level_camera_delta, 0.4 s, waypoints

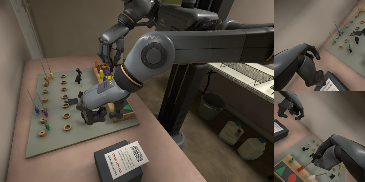R -73 243 493, -4 100 -3, -82 -5 -56, 10, tips 17 32 124, 25 58 125, 6 58 125, -13 40 67. L -65 291 251, 0 100 0, 99 0 16, 20, tips 17 -21 108, 26 -72 109, 6 -44 74, -13 -40 66. Base. Camera 1315, 6 60 79, 100 -10 0

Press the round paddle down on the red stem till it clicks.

R500503500500500500490t500507500i499494500m500493500r500501500 L500500500500500500501t500501501i500500499m500500500r500500500 B500500500
